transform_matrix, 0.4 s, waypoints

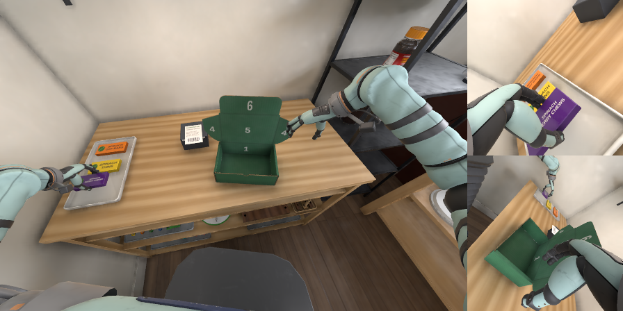R 502 -169 1017, 11 -1 -99, 9 100 0, 63, tips 13 2 105, 18 77 106, 4 77 105. L 348 556 871, 0 0 -100, -98 -20 0, 51, tips 13 -12 104, 18 -77 107, 3 -74 105. Base. Head 6 46. Camera 131 10 1372, 61 7 -79, 10 -99 -1
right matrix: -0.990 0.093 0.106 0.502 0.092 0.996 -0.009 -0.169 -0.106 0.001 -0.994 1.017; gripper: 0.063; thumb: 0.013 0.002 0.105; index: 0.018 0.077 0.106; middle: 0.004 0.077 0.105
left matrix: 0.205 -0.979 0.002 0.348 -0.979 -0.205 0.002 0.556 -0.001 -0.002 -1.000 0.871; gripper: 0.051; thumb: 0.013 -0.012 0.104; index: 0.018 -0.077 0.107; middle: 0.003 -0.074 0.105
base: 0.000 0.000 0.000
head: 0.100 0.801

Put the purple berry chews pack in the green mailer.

right matrix: -0.990 0.093 0.105 0.502 0.093 0.996 -0.007 -0.170 -0.106 0.003 -0.994 1.016; gripper: 0.062; middle: 0.004 0.078 0.105
left matrix: 0.189 -0.982 0.000 0.381 -0.982 -0.189 -0.002 0.424 0.002 0.001 -1.000 0.927; gripper: 0.036; thumb: 0.013 -0.020 0.104; middle: 0.004 -0.066 0.104
head: 0.102 0.800
